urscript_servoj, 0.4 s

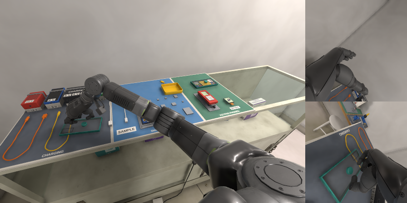R joints 63 10 -46 73 66 -75 -49, 574 25 34, 31 1 -95, 4 100 3, 20, tips 16 23 106, 17 72 108, 6 44 74, -10 40 66, -22 39 60. L joints 32 43 36 130 52 -83 94, 412 407 376, 80 -60 -1, -59 -80 -4, 96, tips 15 12 123, 21 -106 124, 4 -106 125, -13 -107 122, -28 -104 102. Torso joints 378. Base. Head -32 39. Camera 66 -43 470, 66 -41 -63, -52 -85 0
servoj([1.1049, 0.1775, -0.8077, 1.2684, 1.1471, -1.3034, -0.8601]) # right
rq_move(202) # right
set_thumb([0.016, 0.023, 0.106]) # right
set_index([0.017, 0.072, 0.108]) # right
set_middle([0.006, 0.044, 0.074]) # right
set_ring([-0.010, 0.040, 0.066]) # right
set_little([-0.022, 0.039, 0.060]) # right
servoj([0.5628, 0.7494, 0.6299, 2.2743, 0.9104, -1.4411, 1.6448]) # left
rq_move(0) # left
set_thumb([0.015, 0.012, 0.123]) # left
set_index([0.021, -0.106, 0.124]) # left
set_middle([0.004, -0.106, 0.125]) # left
set_ring([-0.013, -0.107, 0.122]) # left
set_little([-0.028, -0.104, 0.102]) # left
set_torso([0.378])
set_base([0.000, 0.000, 0.0000])
set_head([-0.5510, 0.6752])

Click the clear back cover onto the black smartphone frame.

servoj([1.0640, 0.1812, -0.8223, 1.2704, 1.1195, -1.2633, -0.8695]) # right
rq_move(201) # right
set_thumb([0.016, 0.022, 0.106]) # right
set_ring([-0.010, 0.041, 0.066]) # right
set_head([-0.5498, 0.6750])
